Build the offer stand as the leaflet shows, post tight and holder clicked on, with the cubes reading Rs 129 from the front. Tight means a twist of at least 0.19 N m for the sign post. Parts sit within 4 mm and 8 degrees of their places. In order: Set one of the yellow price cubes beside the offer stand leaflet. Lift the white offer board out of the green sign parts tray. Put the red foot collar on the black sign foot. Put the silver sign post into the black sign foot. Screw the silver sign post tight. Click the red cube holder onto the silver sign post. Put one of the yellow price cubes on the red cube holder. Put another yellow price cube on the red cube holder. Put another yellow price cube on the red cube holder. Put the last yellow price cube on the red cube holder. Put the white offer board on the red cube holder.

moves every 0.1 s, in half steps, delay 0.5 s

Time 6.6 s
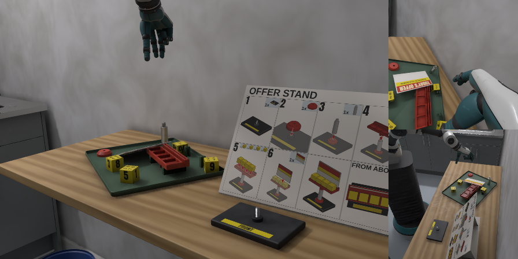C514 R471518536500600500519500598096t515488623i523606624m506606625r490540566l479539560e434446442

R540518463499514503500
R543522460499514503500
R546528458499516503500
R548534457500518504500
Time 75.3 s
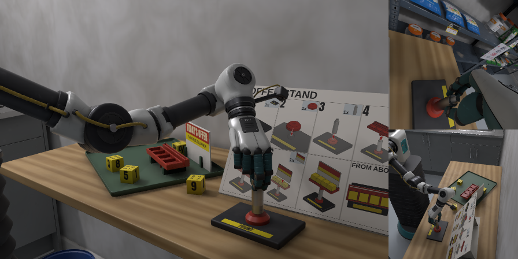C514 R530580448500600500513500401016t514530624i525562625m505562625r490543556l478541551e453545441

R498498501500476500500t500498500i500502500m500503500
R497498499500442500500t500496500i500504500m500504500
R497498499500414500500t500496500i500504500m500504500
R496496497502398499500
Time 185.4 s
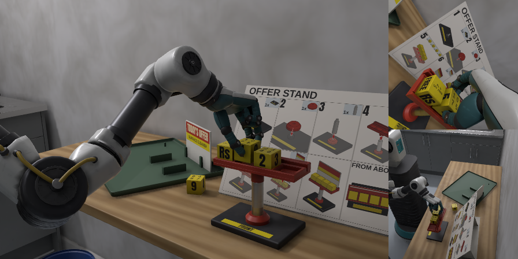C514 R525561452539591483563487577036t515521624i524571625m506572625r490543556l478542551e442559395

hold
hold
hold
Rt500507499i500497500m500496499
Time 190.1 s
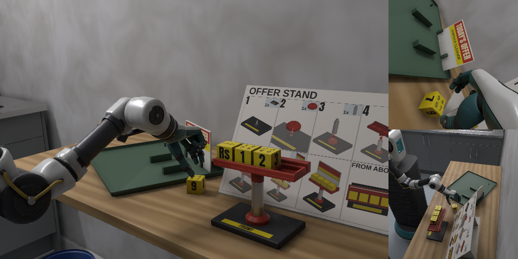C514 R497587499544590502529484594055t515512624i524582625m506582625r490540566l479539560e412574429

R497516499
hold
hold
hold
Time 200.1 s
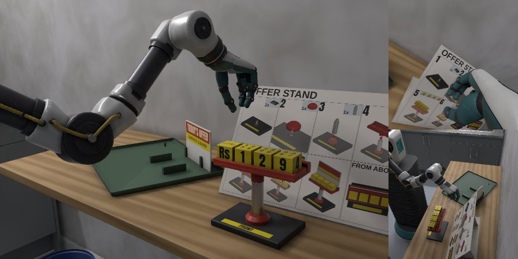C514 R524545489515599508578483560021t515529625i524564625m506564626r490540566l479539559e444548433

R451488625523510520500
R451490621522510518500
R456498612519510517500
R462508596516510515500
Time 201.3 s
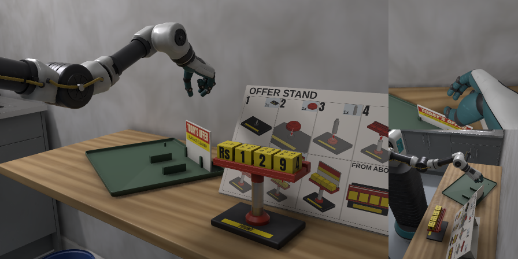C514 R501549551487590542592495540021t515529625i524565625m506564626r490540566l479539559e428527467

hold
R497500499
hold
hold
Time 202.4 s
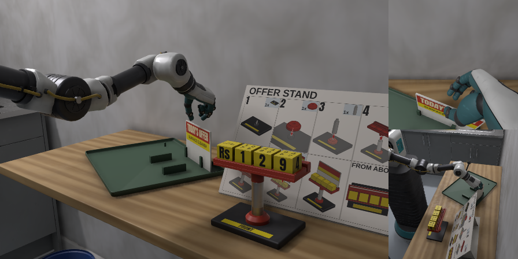C514 R501566551487590542592494540021t515529625i524565625m506564626r490540566l479539559e426533466

R496524497
R496514497
hold
hold
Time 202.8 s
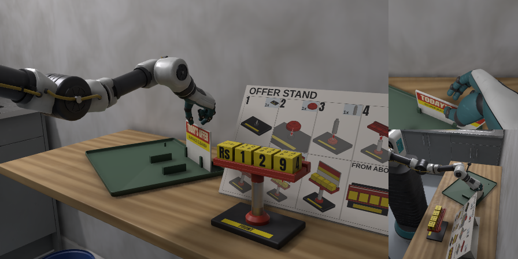C514 R500570552486590542592496540021t515529625i524565625m506564626r490540566l479539559e427533466

R496496500
hold
hold
hold
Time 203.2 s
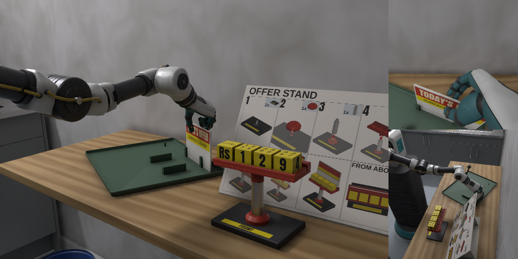C514 R501576551486590542592496540021t515529625i524565625m506564626r490540566l479539559e427534465

hold
hold
R495496498
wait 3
Rt500506500i500495500m500494500
R497494499500502500500
Rt500506500i500495500m500494500
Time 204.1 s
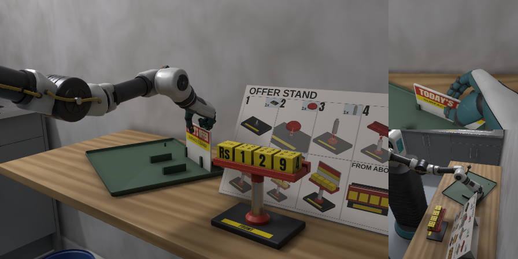C514 R500576551486590542592496540021t515529625i524565625m506564626r490540566l479539559e427534465

R496496500500500500500t500506500i500494500m500494500
Rt500505500i500495500m500494500
R497496499t500506500i500494500m500494500
Rt500503500i500495500m500498499
Rt500509497i499496498m500496497r500500499
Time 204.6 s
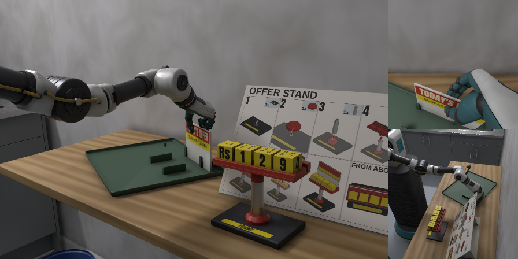C514 R500576551486590542592496540013t515533625i524561626m506560626r490540566l479539559e426534465

Rt501516493i498494497m500492495r500500497l500500497
Rt502521490i498492495m499490494
Rt502520491r500500497
Rt502520492i498491496m499489495r500500497l501501498
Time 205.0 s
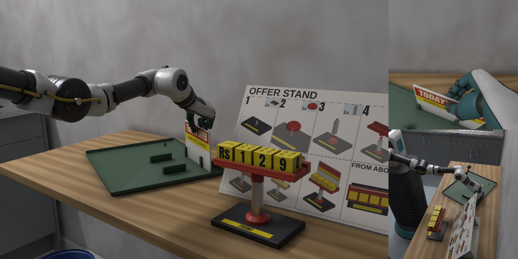C514 R500576552486590542592496540002t515538625i524555626m506554627r490540566l479539559e426534465

Rl501501498
R495490498r500500497l501501498
R495480498i498491497l500500498
R496460500r500501497l500500498
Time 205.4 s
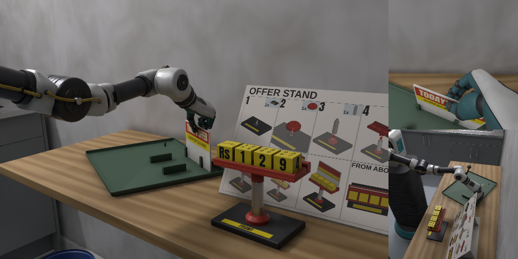C514 R500576551486590542592496540000t515540624i523554625m506553625r490540563l479539557e427534465

R497438499
R497412499l500501498
R496396497
R495386498r499501499
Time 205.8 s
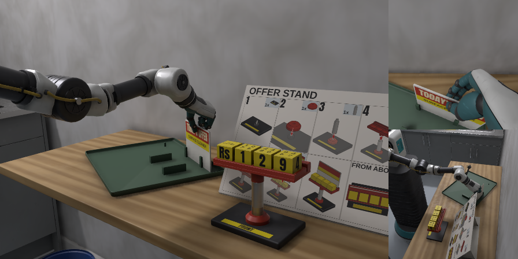C514 R500576551486590542592496540000t515540624i523554625m506553626r490540560l479540555e427534465

R496386497
R501392488500498500500
R509408472498496501500r500502499
R520430444498492501500
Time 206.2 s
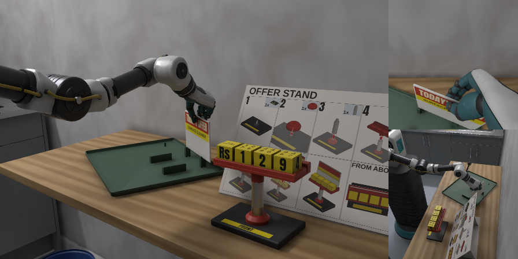C514 R500566551486590542592496539000t515539624i524553625m506553626r491541557l479541552e427533466

R529452417500488500500
R540472392500484500500
R546484378500482500500
R547488371500482500500
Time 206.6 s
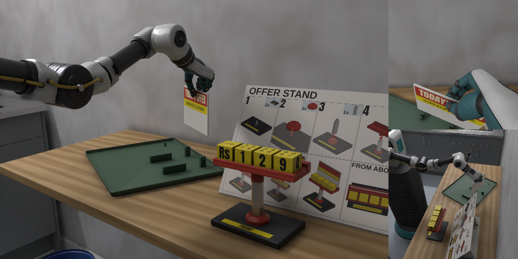C514 R500545551486590542592496540000t515539624i524554625m506553626r490541557l478541551e428526468

R546492369498482501500
R546492369498482501500
R549490370500482500500
R549492370500482500500
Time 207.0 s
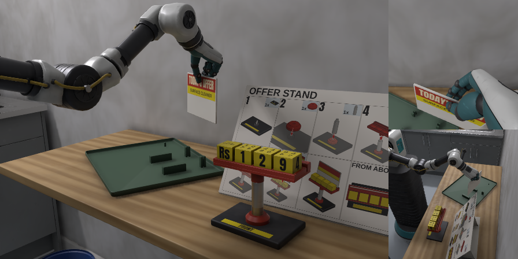C514 R506536537483590541589496546000t515540624i524554625m506553626r490543556l478541551e435529461

R549490370500480500500
R547492371501480502500
R547492371501482502500
R546492374500484500500
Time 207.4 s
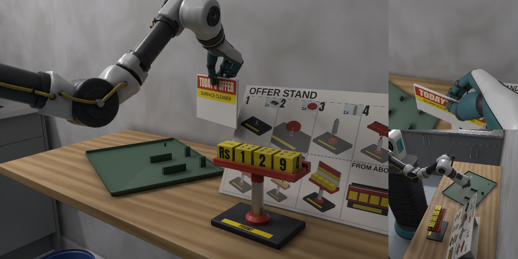C514 R515534512479590538583496556000t515540624i524554625m506553626r490543556l478541551e446534445

R543492377500484500500
R539498391500484500500
R531506412500488500500
R519512442497492499500
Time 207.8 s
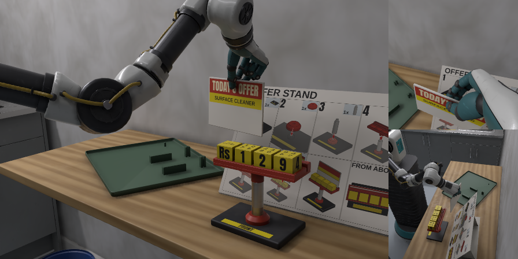C514 R525533488474590535575496566000t515540624i524554625m506553626r490543556l478541551e457532425

R509512467497496499500
R500508487
hold
hold
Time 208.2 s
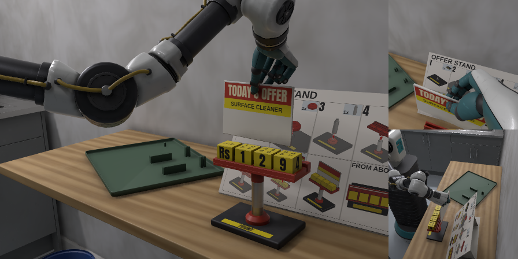C514 R534533464470590532568496574000t515540624i524554625m506553626r490543556l478541551e462524411

hold
hold
hold
hold
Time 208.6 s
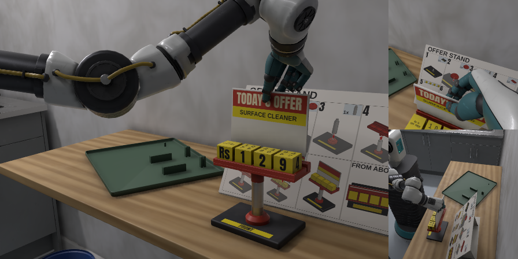C514 R537536456469590530565497576000t515540624i524554625m506553626r490543556l478541551e464520409

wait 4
R495498498502500499500
R493502499503498496500
R492506497505498496500
R491508495505498496500
R493508495
R495510498
R494508501502500499500
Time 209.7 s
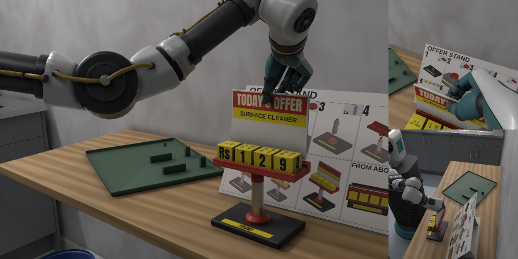C514 R537536456469590530565497576000t515540624i524554625m506553626r490543556l478541551e463521408

R494508501504500498500
R494508496505502496500
R493506490506504495500
R490506489508504494500
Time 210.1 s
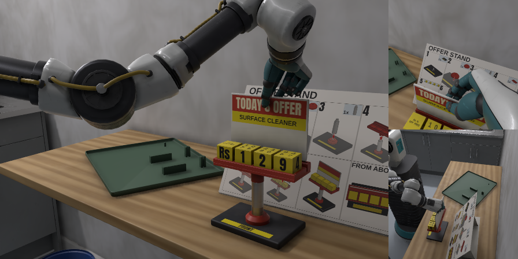C514 R537539455471590532564493577000t515540624i524554625m506553626r490543556l478541551e463524405

R490504489508504494500
R493504495
R498500501500502500500
R501498506497500504500
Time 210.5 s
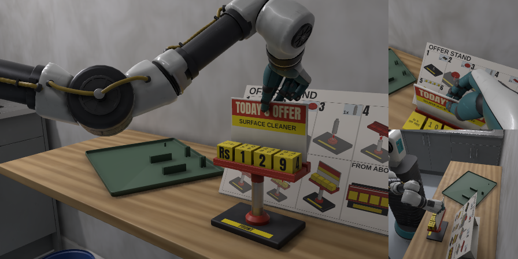C514 R537541455472590534564491576000t515540624i524554625m506553626r490543556l478541551e462526402

hold
hold
hold
hold
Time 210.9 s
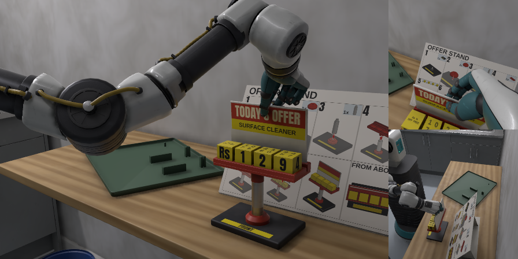C514 R536543454476589538565485574000t515540624i524553625m506553626r490543556l478541551e460530395

Rt502510496i499495498m500495497
Rt500501500i500500501m500499500
Rt500498500i500502500m500502500
Rt500496500i500504500m500504500
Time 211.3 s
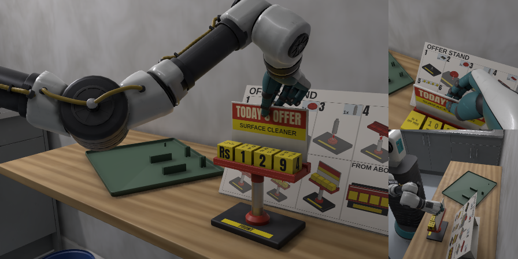C514 R537543455475589537566488575000t515540624i524554625m506553626r490543556l478541551e461530398

Rt500493499i500508499m500510499r500499502l500499502
Rt500493500r500500504l500499504
Rt500496500m500505500r500499503l500499503
Rr500498506l501499505
Rm500499500
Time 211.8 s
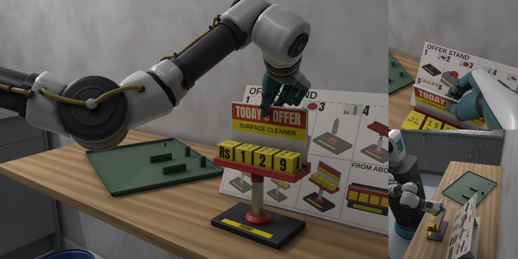C514 R537543454475589537566487574002t515538625i524555626m506554626r490543556l478541551e461530398

R496490500r500501503l501499504
R496482500r500500502l500500502
R497472493r500500502
R498464481
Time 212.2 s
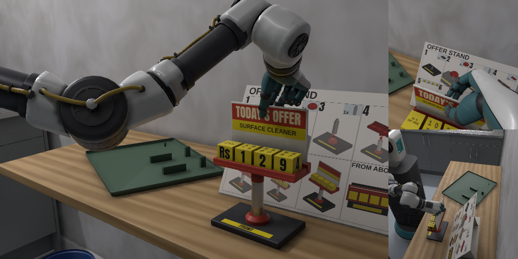C514 R537543454475589537566487575017t515531624i524562625m506563625r490542559l478540554e461530398

R499458461r500499501
R499456438
R501460413
R503470394
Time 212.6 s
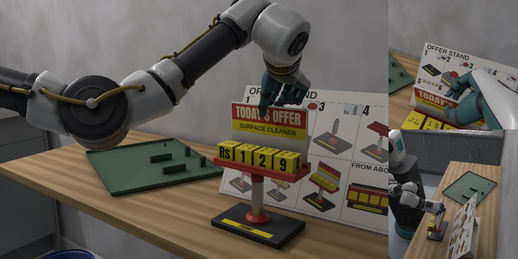C514 R537542454475589537566488575017t515531624i524563625m506562625r490541564l479539559e461529398

R502480393
R501484404
R497488428
R495492452
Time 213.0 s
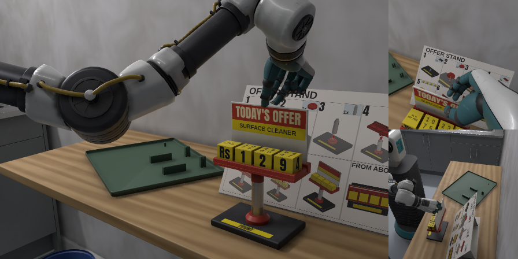C514 R537535448475589537566487574017t515531624i524563625m506562625r490540566l479539559e462525394

R494494474
hold
hold
hold
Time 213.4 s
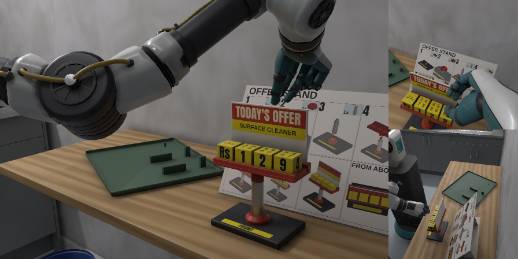C514 R538531429475589537566487574017t515531624i524563625m506562625r490540566l479539559e461520382

hold
R496496500
hold
hold
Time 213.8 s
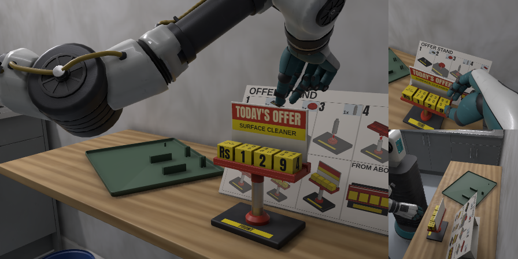C514 R538530422475589537565487575017t515531624i524563625m506562625r490540566l479539559e461518378

hold
hold
hold
hold
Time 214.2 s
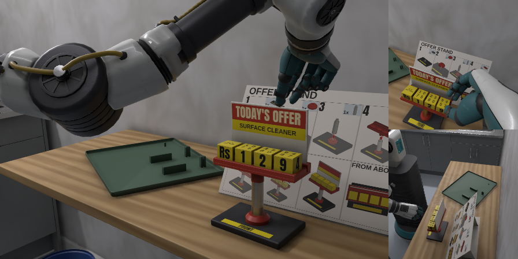C514 R538530422475589537566488575017t515531624i524563625m506562625r490540566l479539559e461518378

hold
hold
hold
hold
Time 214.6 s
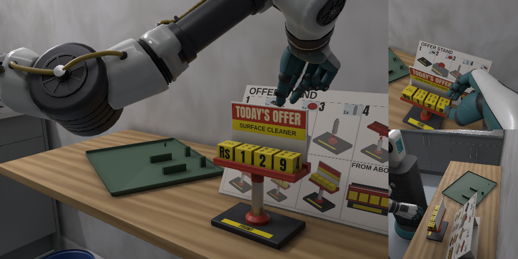C514 R538530422475589537566487575017t515531624i524563625m506562625r490540566l479539559e461518379

done
